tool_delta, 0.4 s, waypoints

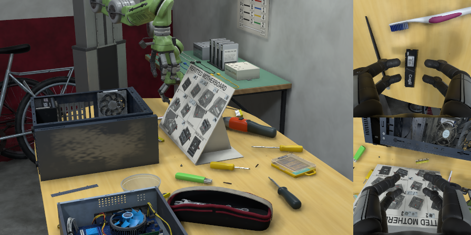R -57 476 1803, 0 100 0, -47 0 88, 48, tips 19 -32 146, 18 32 147, -18 32 147, -18 -32 147. L -23 716 2216, 0 100 0, -98 0 -21, 44, tips 18 30 131, 18 -30 131, -18 -30 131, -18 30 131. Base. Camera 759, -1 34 94, 100 2 0

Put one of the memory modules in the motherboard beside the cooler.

R500500500500500500499t500500501i500500500m500500499r500500499 L494499545499500505501t500500500i500500500m500500500r500500499 B500500500
